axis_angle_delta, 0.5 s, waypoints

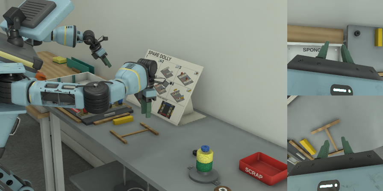R 612 -270 104, -1 -1 -100, 1 -100 1, 40. L 674 502 111, 53 4 -84, 10 -100 1, 40. Base. Camera -17 -1820 809, 35 87 -35, 93 -37 0

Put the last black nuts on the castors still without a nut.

right position: 0.0 0.0 0.0
left position: 1.0 1.3 0.1; rotation: 0.03 -0.15 0.99 15.6
base: 0.0 0.0 0.0
